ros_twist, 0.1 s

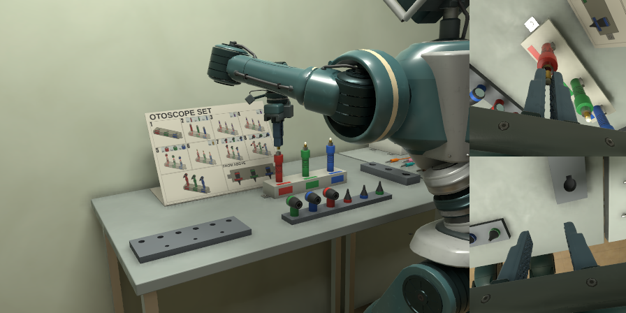R 337 -227 954, 0 -1 -100, 1 -100 1, 40. L 498 124 966, 0 0 -100, 62 -79 0, 8. Base. Camera -587 796 1248, 87 -42 -24, -44 -89 -5

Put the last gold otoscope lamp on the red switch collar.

right_twist: {linear: {x: 0.000, y: 0.000, z: 0.000}, angular: {x: 0.00, y: 0.00, z: 0.00}}
right_gripper: {position: 0.040}
left_twist: {linear: {x: 0.004, y: 0.004, z: -0.020}, angular: {x: 0.00, y: 0.00, z: 0.00}}
left_gripper: {position: 0.005}
cmd_vel: {linear: {x: 0.000, y: 0.000}, angular: {z: 0.00}}
